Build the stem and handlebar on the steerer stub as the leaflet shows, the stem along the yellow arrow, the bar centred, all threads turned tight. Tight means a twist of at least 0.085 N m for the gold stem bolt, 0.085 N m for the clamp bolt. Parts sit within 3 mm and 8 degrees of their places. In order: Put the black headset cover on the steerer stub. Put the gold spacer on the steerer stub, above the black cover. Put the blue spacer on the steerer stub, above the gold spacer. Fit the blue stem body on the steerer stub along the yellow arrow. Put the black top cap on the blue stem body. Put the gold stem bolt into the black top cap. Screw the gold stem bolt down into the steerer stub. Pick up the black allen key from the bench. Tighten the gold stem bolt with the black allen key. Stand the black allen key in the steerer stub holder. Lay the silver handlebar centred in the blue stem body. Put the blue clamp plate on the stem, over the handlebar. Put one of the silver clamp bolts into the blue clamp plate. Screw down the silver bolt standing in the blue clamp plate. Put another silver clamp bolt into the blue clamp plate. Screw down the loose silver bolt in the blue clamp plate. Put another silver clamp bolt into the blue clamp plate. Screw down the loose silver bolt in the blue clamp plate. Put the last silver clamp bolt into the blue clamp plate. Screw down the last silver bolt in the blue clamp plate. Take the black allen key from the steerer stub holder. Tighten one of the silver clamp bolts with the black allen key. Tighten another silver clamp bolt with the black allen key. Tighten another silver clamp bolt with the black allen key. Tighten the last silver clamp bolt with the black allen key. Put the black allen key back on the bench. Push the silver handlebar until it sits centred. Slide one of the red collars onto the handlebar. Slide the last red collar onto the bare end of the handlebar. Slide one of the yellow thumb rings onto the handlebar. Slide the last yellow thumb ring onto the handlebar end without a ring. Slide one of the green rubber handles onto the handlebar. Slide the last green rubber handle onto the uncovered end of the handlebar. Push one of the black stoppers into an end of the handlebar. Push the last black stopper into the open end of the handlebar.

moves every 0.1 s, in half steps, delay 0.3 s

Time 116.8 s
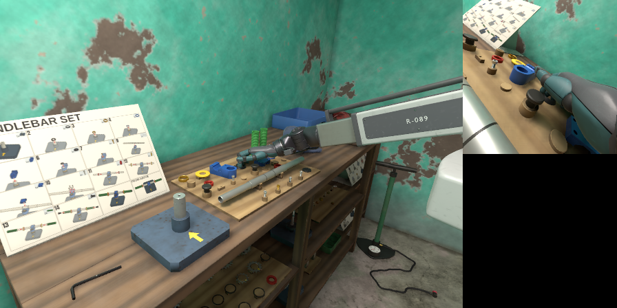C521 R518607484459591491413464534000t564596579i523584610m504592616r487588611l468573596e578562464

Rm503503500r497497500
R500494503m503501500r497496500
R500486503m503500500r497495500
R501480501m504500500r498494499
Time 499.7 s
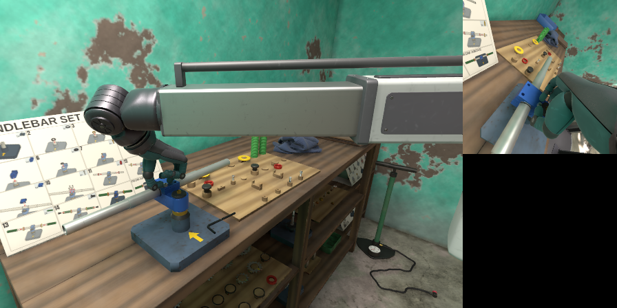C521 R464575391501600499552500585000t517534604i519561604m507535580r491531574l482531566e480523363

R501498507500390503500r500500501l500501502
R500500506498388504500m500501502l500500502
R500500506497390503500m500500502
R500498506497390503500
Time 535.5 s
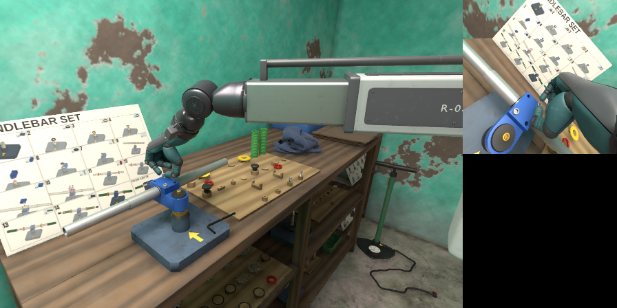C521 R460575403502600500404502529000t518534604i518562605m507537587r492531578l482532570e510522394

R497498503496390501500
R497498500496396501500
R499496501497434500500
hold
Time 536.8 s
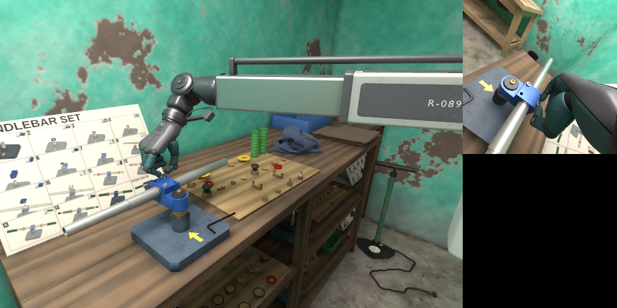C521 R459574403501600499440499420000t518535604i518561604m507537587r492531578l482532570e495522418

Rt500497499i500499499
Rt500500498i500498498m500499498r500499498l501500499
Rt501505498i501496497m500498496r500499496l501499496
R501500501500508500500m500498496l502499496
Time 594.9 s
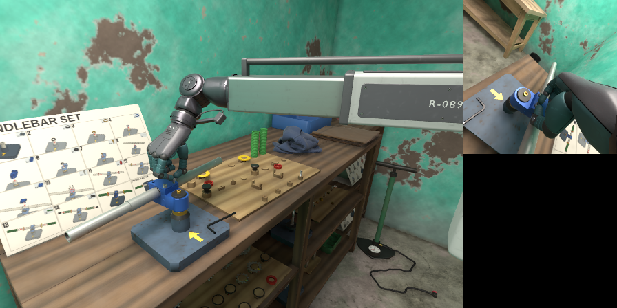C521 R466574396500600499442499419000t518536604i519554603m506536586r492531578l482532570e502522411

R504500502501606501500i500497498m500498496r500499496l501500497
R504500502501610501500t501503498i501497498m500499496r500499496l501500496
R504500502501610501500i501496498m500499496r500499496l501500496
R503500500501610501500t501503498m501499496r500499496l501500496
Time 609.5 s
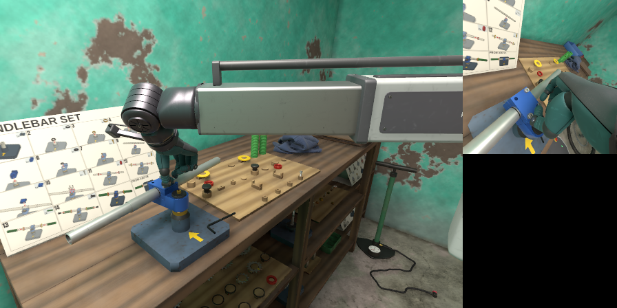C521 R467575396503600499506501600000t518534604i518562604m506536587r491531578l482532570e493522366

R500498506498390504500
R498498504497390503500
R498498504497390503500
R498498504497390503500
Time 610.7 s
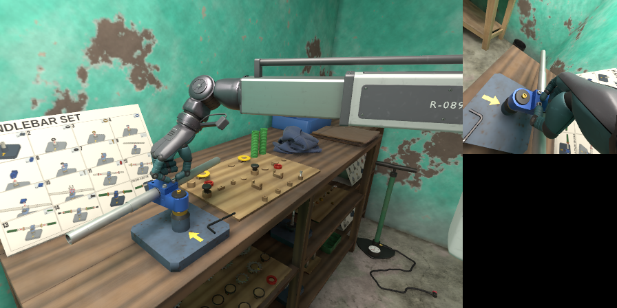C521 R466575396501600500434501425000t518534604i518562604m506536587r491531579l482532570e504522409

hold
Rt500501500i500499500
Rt500505501i501496500
hold
Rt500504500i501496499
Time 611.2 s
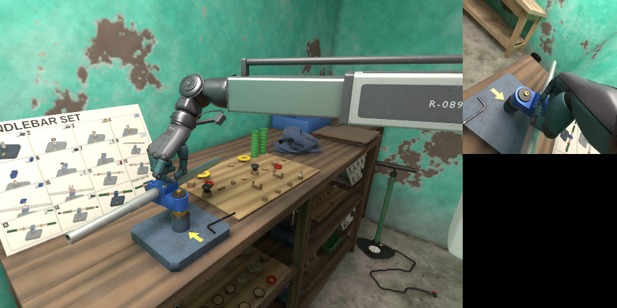C521 R466574396501600499442500418000t518534604i518562604m506536587r491531579l482532570e501522411

Rt500497500i500495499
Ri500495499
hold
Rt500502499i500499499m500500499r500500499l500500499
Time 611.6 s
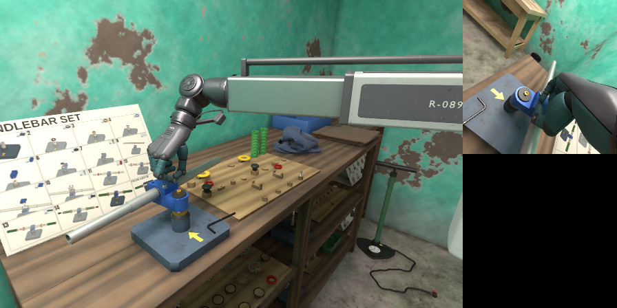C521 R466574396501600499442500418000t518538604i519557604m506536587r491531579l482532570e501522411

R501500504500508500500t500505498i500498498m500499496r500499496l501499497
R503500506500546500500m500498496l501499496
R504500504500588500500t501505498i501496498m500498496r500499496l502499496
R506500503500606500500m500498496r500499496l502499496
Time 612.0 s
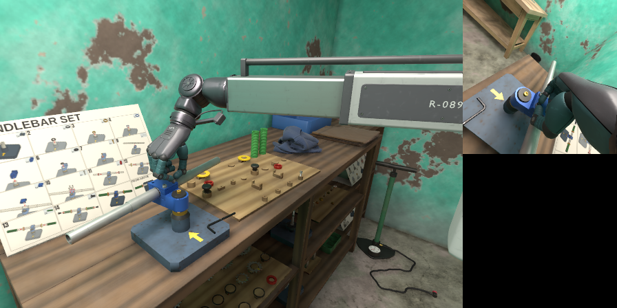C521 R465574396501600499442500419000t518536604i519554603m506536586r491531578l482532570e501522411

R504502502501610501500m500498496r500499496l501500496
R506502500501610501500m500499496r500499496l501499496
R504502499501610501500t500504498m500499496r500499496l501499496
R503502497503610500500m501499496r500499496l501500496
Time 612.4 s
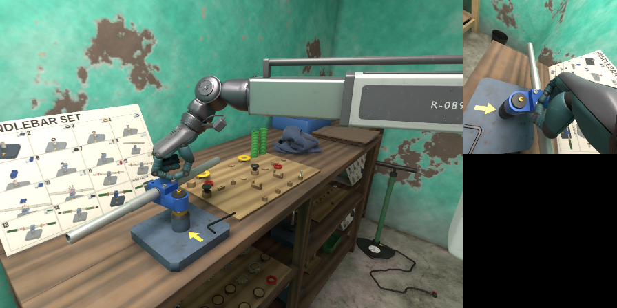C521 R466574397502600499402502481000t518538604i520555603m506533580r492530573l483531564e515522398

R503502497503610500500m501499496r500499496
R501502499503610500500m500499496r500499496
R499502499503610500500m500500496r500500496l500501499
R499502499501610499500
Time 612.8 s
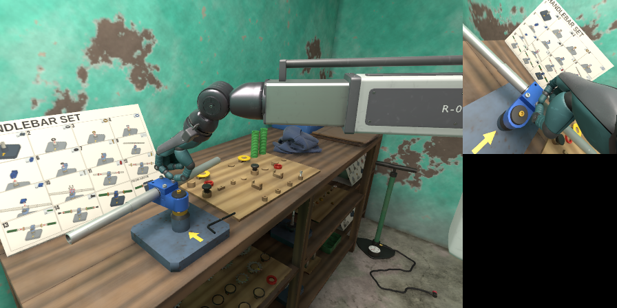C521 R467574397502600498420502560000t517538604i520555603m507532576r492529569l484530559e515522379

R499502499501610499500
R497502500501610499500m500501498r500500497
R497502500501610499500
R497502500500610497500
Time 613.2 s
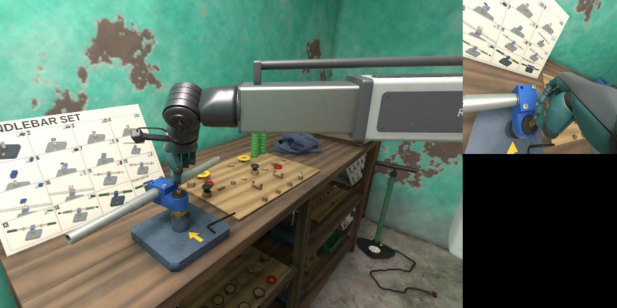C521 R468574396500600498491502600000t517538604i520555603m507532572r492529566l484531557e499522367

R496502501499604496500t501503498i500496498l501500500
R497502503499564496500t500501499i500499499r500500499l500499500
R498502504500522497500t500499500i500501500m500500501r500500501l500500501
Rl500500501
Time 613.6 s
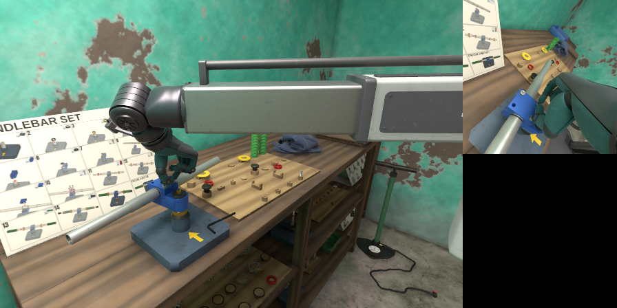C521 R467574395500600499566501575000t516538604i520555603m507533570r492528565l484531557e477522370

Rt500498500
Ri500502501
Rt501496501i500504501r500500499
Rt500495500i499505501
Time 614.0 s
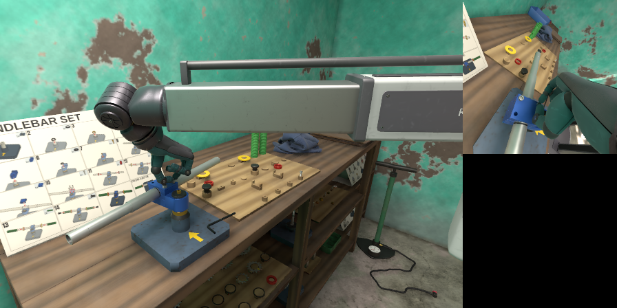C521 R467575395501600500573500568000t516537604i520556603m507533571r492528566l483531557e474522371

Rt500497500i499505501m500500505r500500503l500500503
Rt501500500m499501510l499500505
R501498501500492500500i500501500m500502508
R503500503500454500500m500501504r500500503l500500503
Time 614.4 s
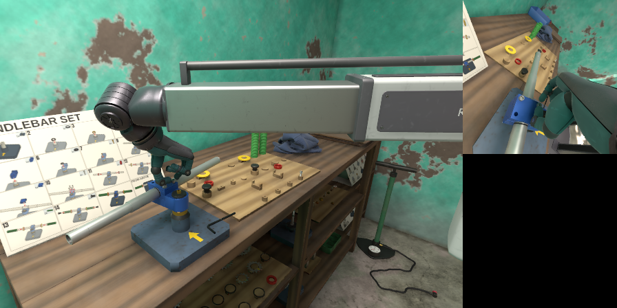C521 R467575396501600499573499568000t517533604i519561604m507533572r492528566l483531557e474522371

R501500504499414501500m500501503r499501503l500500502
R504500504499394501500m499501505r499501503l501500505
R504500504500390500500r500501503l500500505
R501498504501390501500m500501503r500501503l500500505
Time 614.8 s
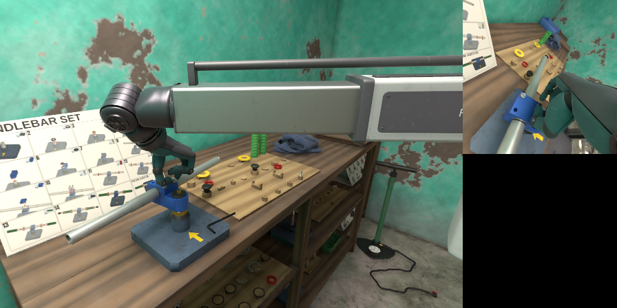C521 R467575396501600499546500589000t518534604i519562604m507534580r492529571l482531562e482522368

R501498504500390503500m500501502r500501503
R501500504499388501500m500501502
R501500507497390503500m500501502r500501502l500501502
R498498507498390504500l500501502
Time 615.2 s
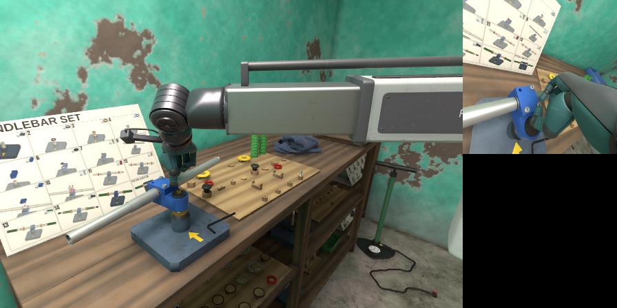C521 R467575396503600499465502594000t518534604i519562604m506535585r492530575l482531567e504522369

R498498507498390504500
R496498507497390503500l500501502
R496498507497390503500
R494498505497390503500
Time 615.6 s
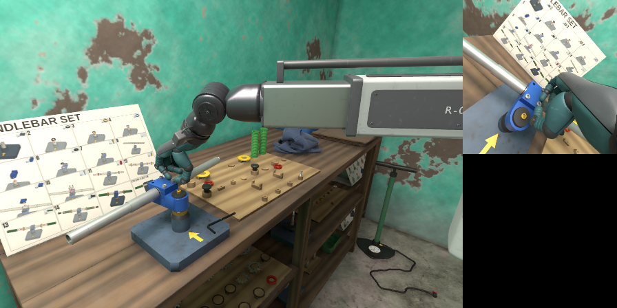C521 R467575397503600500407503537000t518534604i519562604m506536586r492531577l482531569e517522384

R494498503496390501500
R494498500496390501500
R494498500496398501500
R496496501496436501500
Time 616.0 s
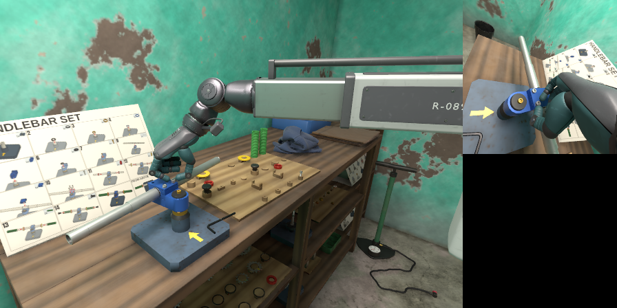C521 R466575397502600501410502456000t518534604i519562604m506536587r492531578l482532570e511522403

R498496504496476498500
hold
R501500501
hold
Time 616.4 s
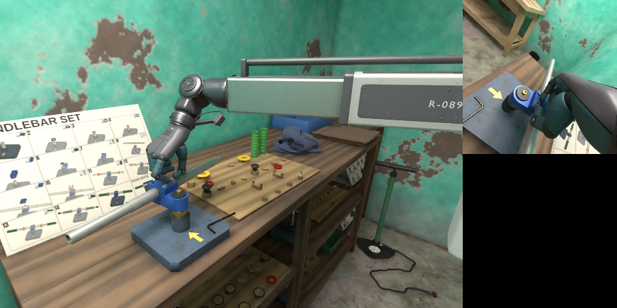C521 R465574397500600500442500419000t518534604i519562604m506536587r492531578l482532570e501522411

hold
R503498500
R506498497t500502500i500498500
Rt500505500i500495499
hold
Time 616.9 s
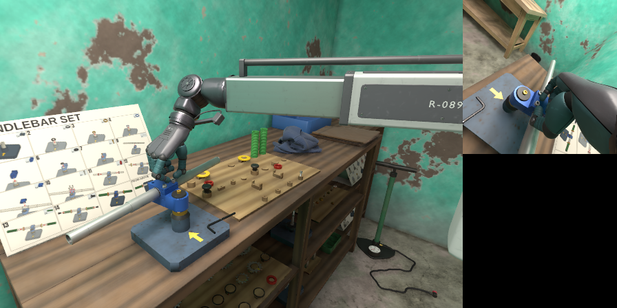C521 R465574397501600499442500418000t518534604i519562604m506536587r492531578l482532570e500522412

Ri501495499
Rt500498500i501496499
Ri500499500
Rt500501498i500499499m500500499r500500499l501500499
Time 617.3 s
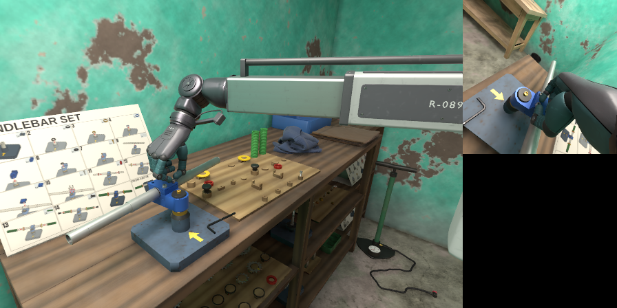C521 R465574396501600499442500418000t518537604i519558604m506536587r492531578l482532570e501522411

Rt500505497i500496497m500498496r500499496l501499496
R501500501501508501500l502499496
R501500501501548501500t500505498i501496498m500498496r500499496l502499496
R503500503500588500500m500498496r500499496l502500496
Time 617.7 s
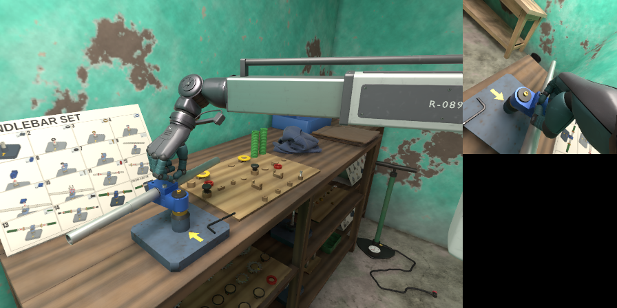C521 R465574396501600499442500418000t518537604i520555603m506536586r492531577l482532570e501522411

R503502503500606500500m500498496r500499496l501499496
R504502502500610500500m500499496r500499496l501499496
R503502500501610501500m500499496r500499496l500499496
R503502500501610501500m500499496r500499496
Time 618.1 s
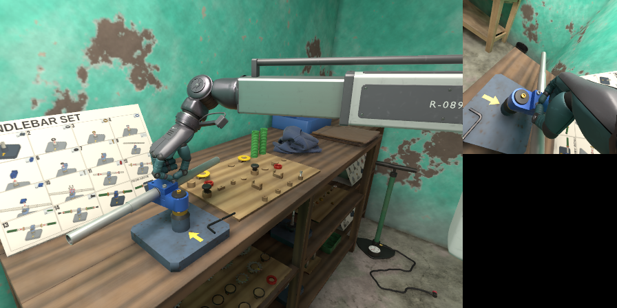C521 R466574397501600499413501452000t518538604i520555603m506533581r492530573l484531564e512522402

R503502497501610501500m500499496r500499496
R501502499503610500500m500499496r500499496l501501498
R500502497503610500500
R499502499503610500500t501504498m500500497r500500497
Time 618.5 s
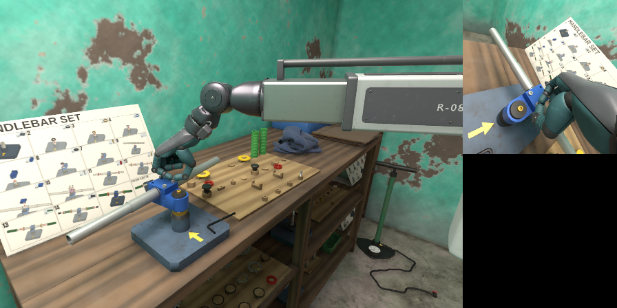C521 R467575397502600498405502532000t517538604i520555603m507532576r492529568l483530559e517522383

R499502499501610499500
R499502499501610499500
R497502500501610499500t502504498m500501498r499501498
R497502500500612497500
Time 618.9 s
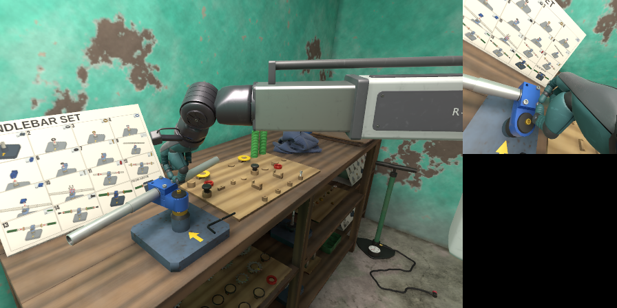C521 R467575396501600498460502592000t517538604i520555603m507531572r492528566l484531557e504522368

R497502500500612497500
R497502500500602497500t501503498i500496498r500500498
R497502503500564497500t500501499i500499499r500500499l501500500
Rt500499500i500501500m500500501r500499500l501500500
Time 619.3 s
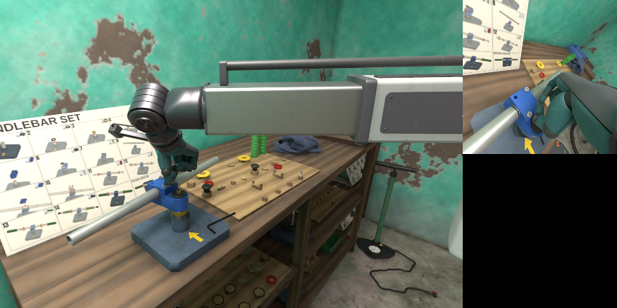C521 R467575395500600499542501591000t517538604i520555603m507532570r492529565l484531557e481522367

R500502503500504497500t500499500r500500501l500500501
Rt500498500r499500500l500500501
Ri500502501r500500499
Rt500496501i500504501r500500499
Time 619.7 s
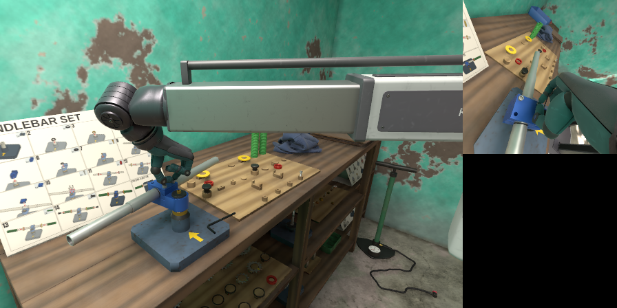C521 R467575395500600500573500568000t517538603i519555603m507532570r492528565l484531557e474522371

Ri500505502
Rt500498500m500500501r500501500
Ri499502500m500500502r500500501l500500501
R500500503499492501500
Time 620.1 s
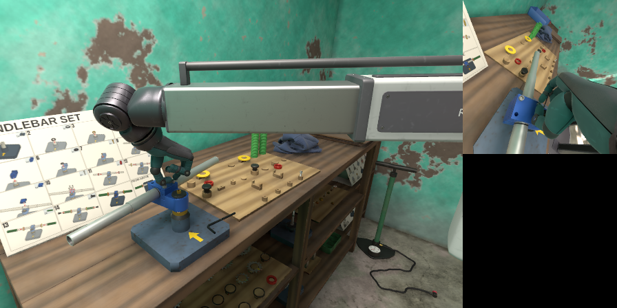C521 R467575395501600500573499568000t517535604i520558604m507532571r492528566l483531557e474523371

R501500504499454501500
R501500504500414500500
R503500503500394500500
R503500503500390500500
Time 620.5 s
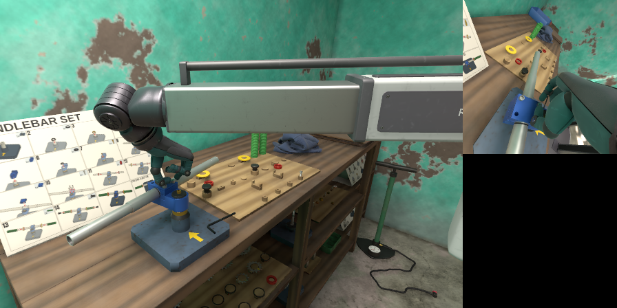C521 R467575396501600499568500573000t517534603i519561604m507532572r492528567l483531558e477522369

R501498504500388503500m500500502r500501502l500500502
R501498504500388503500m500501503r499500503
R501500504500390503500m500503511l500501508
R500500506500390503500t501500500r499500503l500501506
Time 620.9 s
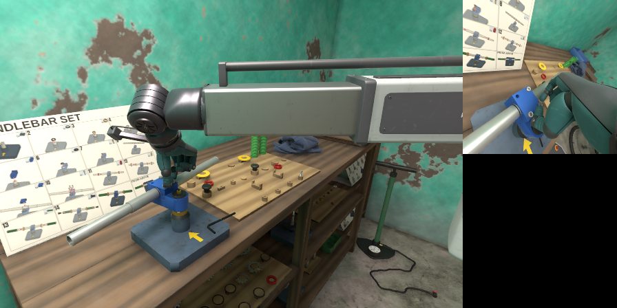C521 R467575396502600499507501600000t517534603i519561604m507532572r492528567l483531558e493522366

R500498506498390504500m500502506r500501503
R500498506497390503500m500501503r500501503l500500505
R498498504497390503500m500501503r500501503l500500505
R497498506497392503500r500501503
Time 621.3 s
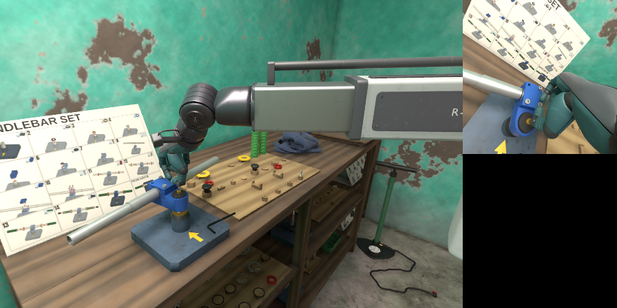C521 R467575396503600500423502563000t517534604i519561604m507535582r492529572l483531564e515522379

R497498506497390503500m499501503r500501502
R497498503497390503500r500501502l500501502
R499498501496390501500
R499498501497396500500
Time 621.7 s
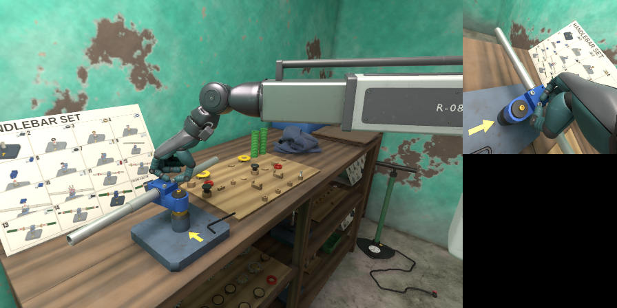C521 R466575396502600500400502496000t518534603i519561604m507536585r492530576l482531568e517522393

R497498503497436500500l500501501
R500498503496478498500l500501501
hold
hold
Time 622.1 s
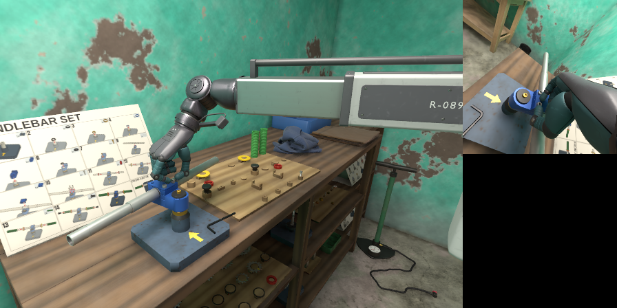C521 R465575396500600501439501421000t518534603i519561604m506536587r492531578l482532570e502522410

Rt500501500i500499500
Rt500505501i501496500
R500498503
Rt500504500i501496499
Rt500498500i500495499
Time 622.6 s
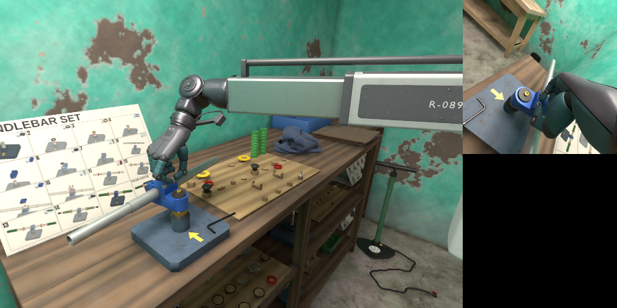C521 R466575396501600499442500419000t518535604i519561604m506536587r492531578l482532570e501522411

hold
Rt500500498i500499499m500500499r500500499
Rt500503497i500498498m501498496r500499496l501499497
R503500503500508500500m501498496l501499496
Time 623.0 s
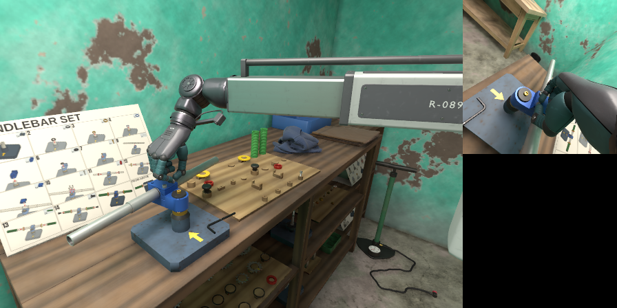C521 R465574396501600499442500419000t518537604i520555603m506536587r492531578l482532570e501522411

R503500503500546500500t500505498i500497498m500498496r500499496
R503502503500586500500i501496498m500498496r500499496l501499496
R503502503501606501500m500498496r500499496l502500496
R504502502501610501500m500499496r500499496
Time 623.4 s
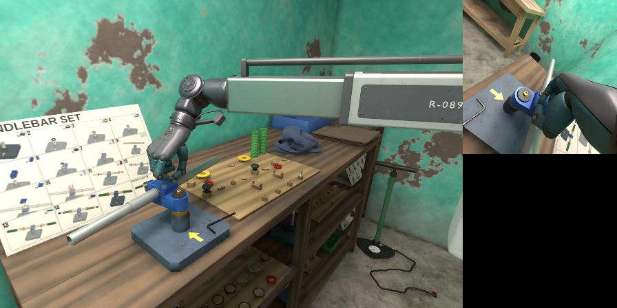C521 R465574396501600499436500423000t518538603i519555602m507535583r492530575l482532567e505522409

R503502500501610501500m500499496r500499496l501500496
R503502500501610501500m500499496r500499496l500499496
R501502499501610501500m500499496r500499496
R501502499501610499500m500499496r500499496l500500497
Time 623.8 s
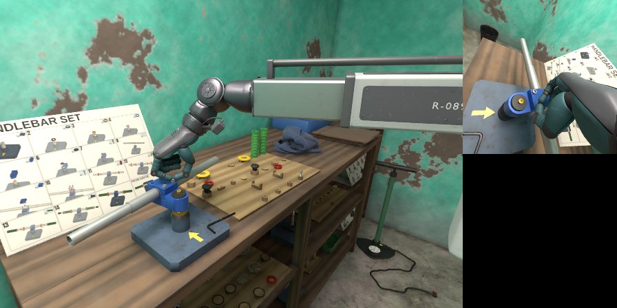C521 R466575397502600499400501491000t518538603i520555603m507533579r492529571l484531562e517522393

R501502499501610499500
R500502500503610500500t501504498m500500497r500500497
R500502500503610500500
R499502499503610497500
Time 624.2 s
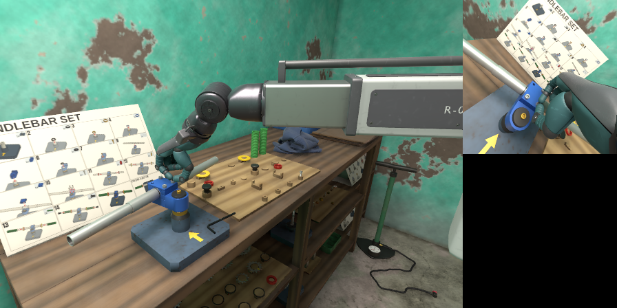C521 R467575396502600498427503568000t517538603i520555603m507532574r492528567l483531558e512522374

R497502500502610496500m500501498r500501498
R497502500501610499500
R497502500501610499500
R497502503500602497500t501503498i500497498
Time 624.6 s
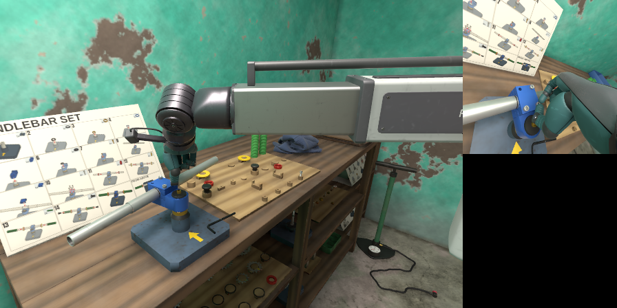C521 R467575396501600499501501600000t517538604i520555603m507532572r492528566l483531557e493522366

R497502503499564496500t500501499i500499499r500500499
R498502504497524497500t500499500i500501500m500500501r500500501
hold
Rt500498500
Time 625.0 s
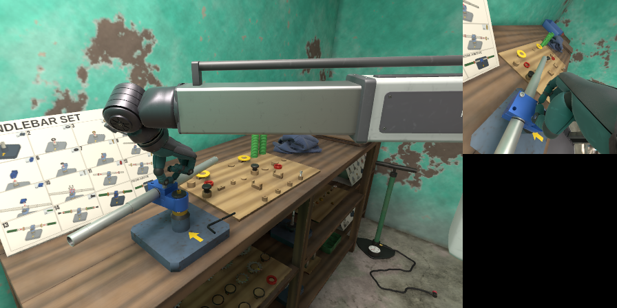C521 R467575395500600500570500572000t517538604i519555603m507533570r492529565l483531557e474522370

Ri500502501
Rt501496501i500504501r500500499
Rt500496501
Rt500497500i499504501m500500505r500500503l500500502
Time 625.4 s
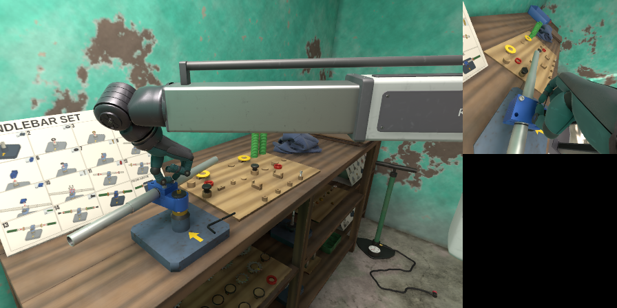C521 R467575395501600499573500568000t517537603i520556603m507533571r492529566l483531557e474523371

hold
R501500501500492500500l500500502
R501500501500454500500t500499501l500500503
R503500503500412500500
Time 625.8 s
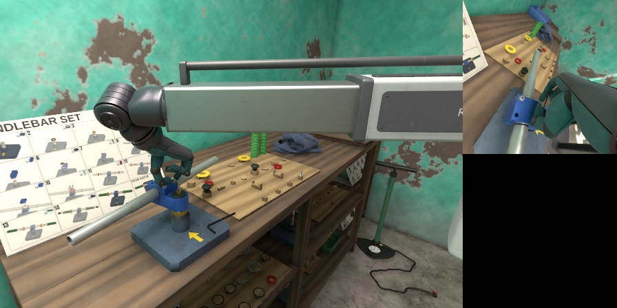C521 R467575395501600499573500568000t517534604i520560604m507532572r493529566l483531557e474522371

R504500504501394501500
R504502504501390501500
R503500506500388503500m500501501r499500501l500500501
R501498507500388503500t500501500m500502506r499500503l500501504
